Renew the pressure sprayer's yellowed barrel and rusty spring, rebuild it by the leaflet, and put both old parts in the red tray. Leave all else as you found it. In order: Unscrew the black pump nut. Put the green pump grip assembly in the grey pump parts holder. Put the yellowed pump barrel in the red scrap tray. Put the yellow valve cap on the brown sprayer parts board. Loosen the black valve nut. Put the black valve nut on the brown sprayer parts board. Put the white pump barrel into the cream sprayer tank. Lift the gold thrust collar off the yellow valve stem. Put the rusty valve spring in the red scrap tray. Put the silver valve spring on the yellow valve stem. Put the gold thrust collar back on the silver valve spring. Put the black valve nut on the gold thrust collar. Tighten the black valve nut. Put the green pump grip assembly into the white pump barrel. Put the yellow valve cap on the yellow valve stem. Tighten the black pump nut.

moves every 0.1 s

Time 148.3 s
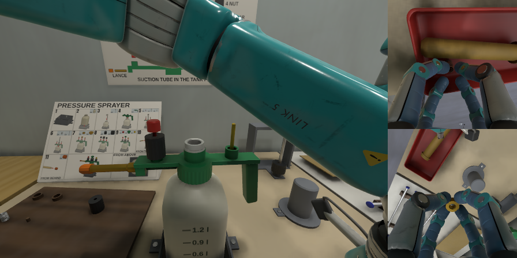C517 R573506292500600500514500599012t500488623i512500623m500513623r487500624e624453240 L558566265521598500568485572018t500514624i515500623m500483624r484500623e493477298 E522517

hold
hold
L499497500
L499486500
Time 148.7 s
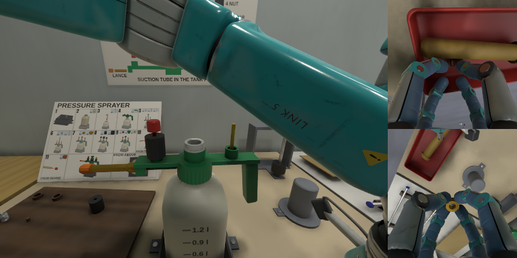C517 R573506292500600500514500599012t500488623i512500623m500513623r487500623e624453240 L558566265521598500568485572020t500516624i516500623m500483624r484500623e493477298 E522517

L500474500
L498467501500498500500
L494463502499495501500
L484456508498492501500
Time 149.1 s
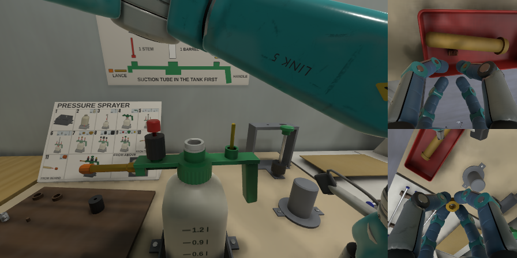C517 R573506292500600500514500599012t500488623i512500623m500513623r487500623e624453240 L557553266521598501565486574020t500516624i516500623m500483624r484500623e490469301 E522517

L473452514498490501500
L467449518498489501500
L465449519497488502500
L463451519497486502500
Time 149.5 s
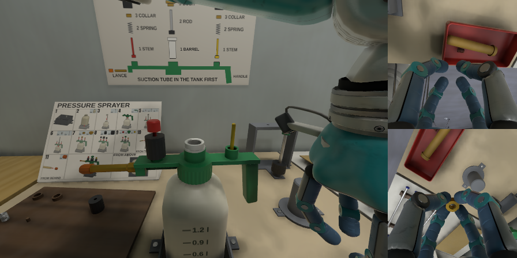C517 R573506292500600500514500599012t500488623i512500623m500513623r487500623e624453240 L544533273519598500553489584020t500516624i516500623m500483624r484500623e476454309 E522517

L462452520497485502500e455466511
L460454521497485502500
L457456521497485503500
L453463521497484503500
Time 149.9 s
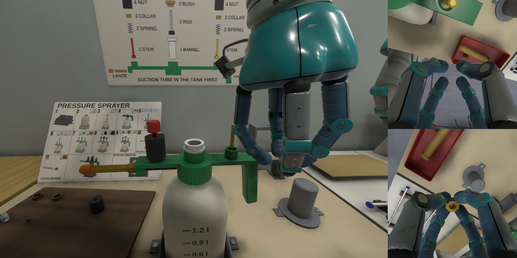C517 R573507292500600500514500599012t500488623i512500623m500513623r487500623e624453240 L526513283517599500533494594020t500516624i516500623m500483624r484500623e454441313 E522517

Ri490499495r510499494 L448471521497483502500
L443481519497483502500
L439488517498483503500
L439493516498482503500
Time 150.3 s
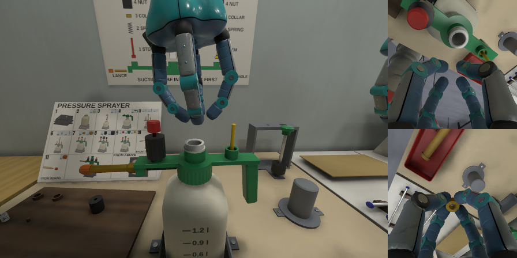C517 R573507292500600500514500599012t500488623i512500623m500513623r487500623e624453240 L502505292514599500508498600020t500516624i516500623m500483624r484500623e427437312 E522517

L439495516498482503500e436500482
L439499516497482503500
Ri490499495r510499495 L439505516498482503500
L441516515498482502500
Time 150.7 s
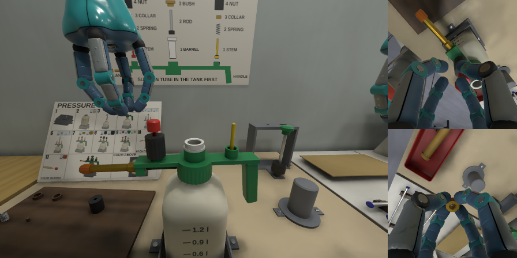C517 R573506292500600500514500599012t500488623i512500623m500513623r487500623e624453240 L476505299510599500481502598020t500516624i516500623m500483624r484500623e399439303 E522517

L444525514498483502500
L447530514499483503500
Ri490499495r510499495 L448532514499483503500
Ri490499495r510499495 L448532513499483503500
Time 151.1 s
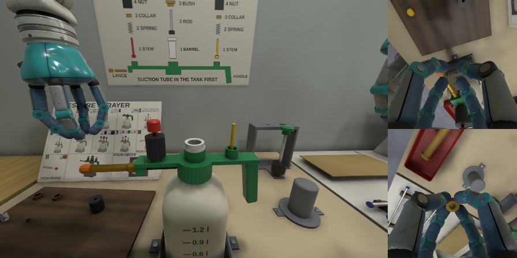C517 R573506292500600500514500599012t500488623i512500623m500513623r487500623e624453240 L453517306507600500456503590020t500516624i516500623m500483624r484500623e380448291 E522517

Ri490499495r510499495 L447532512499483502500
Ri490499495r510499495 L446532510500484502500
Ri490499495r509499495 L445532508500484503500
Ri490499495r509499496 L445532505500485503500
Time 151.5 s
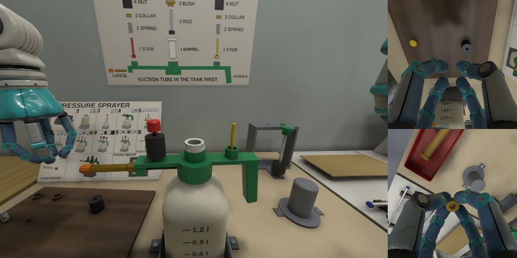C517 R573506292500600500514500599012t500488623i512500623m500513623r487500623e624453240 L433530310505600500438503578020t500516624i516500623m500483624r484500623e369452276 E522517

L446531503500485502500
Ri490499495r510499496 L445531502500486502500
L445531502500486502500
Ri490499495r510499495 L448529503500488502500
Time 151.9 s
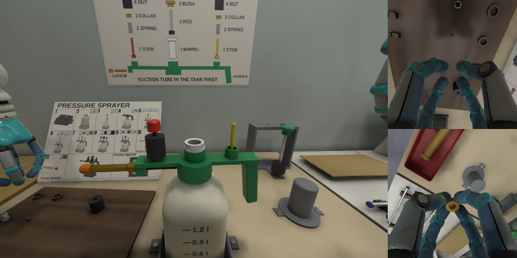C517 R573506292500600500514500599012t500488623i512500623m500513623r487500623e624453240 L406546312502600500421501561020t500516624i516500623m500483624r484500623e365452267 E522517

L454526502500490501500e497504494
L463520501500492501500
L474513502501494501500
Ri490499495r510499495 L486507500
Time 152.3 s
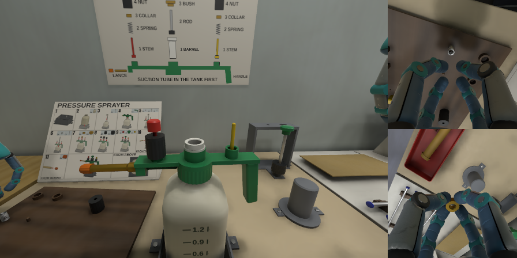C517 R573506292500600500514500599012t500488623i512500623m500513623r487500623e624453240 L391555313501600500414501551020t500516624i516500623m500483624r484500623e364453265 E522517

Ri490499495r510499495
Ri490499495r510499495
Ri490499495r510499495
Ri490499495r510499495
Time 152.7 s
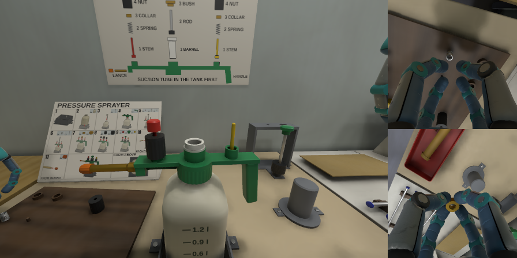C517 R573506292500600500514500599012t500488623i512500623m500513623r487500623e624453240 L389556313500600500413500550020t500516624i516500623m500483624r484500623e364453265 E522517

Ri490499495r510499495
Ri490499495r510499495 Lt500505500i504500500m500496500r496500500
Ri490499495r510499495 Lt500505500
Ri490499495r510499495 Lt500503500
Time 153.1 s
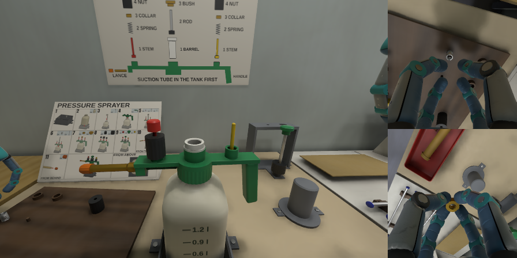C517 R573506292500600500514500599012t500488623i512500623m500513623r487500623e624453240 L389556313500600500414500550026t500520624i519500623m500481624r481500623e364453265 E522517

Ri490499495r510499495 Lt500501500i502500500
Ri490499495r510499495 Lt500500499
Ri490499495r510499495
Ri490499495r510499495 L500504499
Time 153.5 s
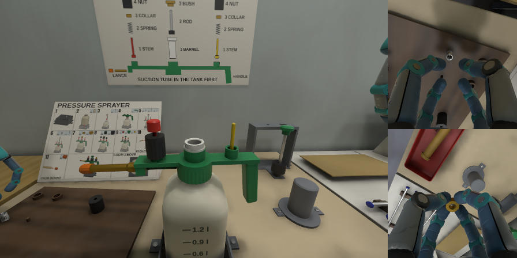C517 R573506292500600500514500599012t500488623i512500623m500513623r487500623e624453240 L389556313500600500414500550028t500520623i520500623m500479624r480500624e364453265 E522517

Ri490499495r510499495 L502513497
Ri490499495r510499495 L502521496m500500499
Ri490499495r510499495 L501525497
Ri490499495r510499495 L500523499
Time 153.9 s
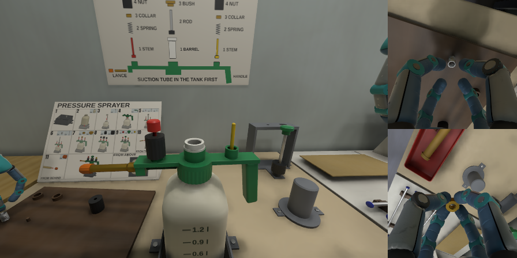C517 R573506292500600500514500599012t500488623i512500623m500513623r487500623e624453240 L389565312500600500414500550028t500520623i521500623m500480623r480500624e366455272 E522517

Ri490499495r510499495 L499517499
Ri490499495r510499495 L499510499
Ri490499495r510499495
Ri490499495r510499495
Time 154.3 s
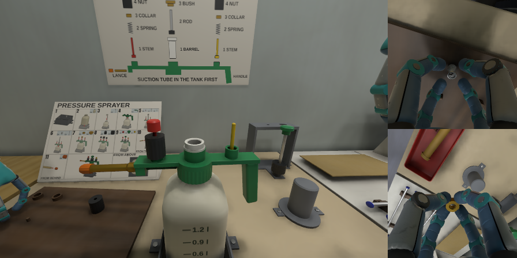C517 R573506292500600500514500599012t500488623i512500623m500513623r487500623e624453240 L389570312500600500414500550028t500520623i521500623m500479623r480500624e367457276 E522517

Ri490499495r510499495
Ri490499495r510499495 L500499500
Ri490499495r510499495 Lt500495500i495500500m500504500r506500500
Ri490499495r510499495
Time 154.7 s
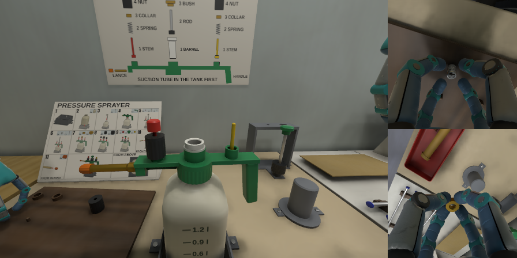C517 R573506292500600500514500599012t500488623i512500623m500513623r487500623e624453240 L389570312500600500414500550026t500519623i520500623m500480623r481500624e367457276 E522517

Ri490499495r510499495 Lt500495500i495500499m500504500r506500499
Ri490499495r510499495 Lt500495500i494500499m500504500r506500499
Ri490499495r510499495 Lt500495500i495500500m500504500r506500500
Ri490499495r510499495 Lt500495500i496500500m500504500r505500500
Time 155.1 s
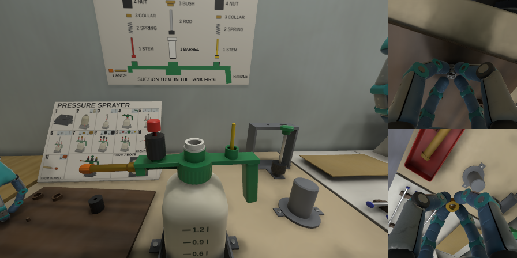C517 R573506292500600500514500599012t500488623i512500623m500513623r487500623e624453240 L389570312500600500414500550014t500513623i513500623m500485623r488500623e367457276 E522517

Ri490499495r510499495 Lt500495500i495500500m500505500r505500500
Ri490499495r510499495 Lt500497500i499500500m500505500r501500499
Ri490499495r510499495 Lt500499499i498500499m500502499r503500498
Ri490499495r510499495 Lt500495497i492500496m500506496r509500495
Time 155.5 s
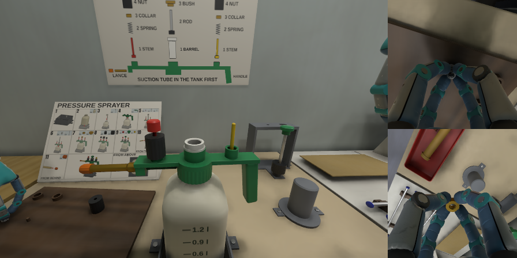C517 R573506292500600500514500599012t500488623i512500623m500513623r487500623e624453240 L389570312500600500413500550010t500510624i513500624m500487624r489500624e367457276 E522517

Ri490499495r510499495 Lt500492496i488500494m500510494r512500494
Ri490499495r510499495 Lt500493496
Ri490499495r510499495 L500495499
Ri490499495r510499495 L500488499
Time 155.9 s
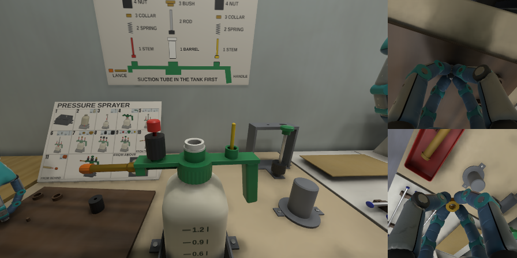C517 R573506292500600500514500599012t500488623i512500623m500513623r487500623e624453240 L389570312500600500413500550008t500509623i512500623m500488623r491500623e367457275 E522517

Ri490499495r510499495 L503479500500502500500
Ri490499495m501490495r510499495 L510471499500506500500
Ri490499495m501490495r510498495 L522467498500510500500
Ri490498495m501490495r510498495 L536465497500513500500
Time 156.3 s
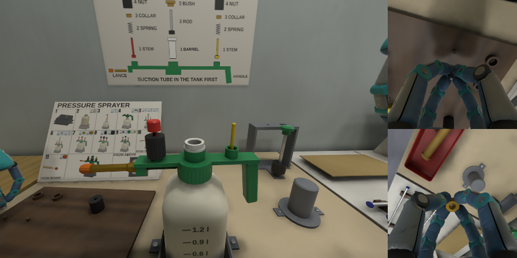C517 R573506292500600500514500599012t500488623i512500623m500513623r487500623e624453240 L394559312500600501418500557008t500509623i512500623m500488623r491500623e365454269 E522517

Ri490498495m501490495r510498495 L547464496499516500500
Ri490498495m501490495r510498495 L551464495499518500500
Ri490498495m501490495r510498495 L552465495500520499500
Ri490498495m501490495r510498495 L552465495500521499500
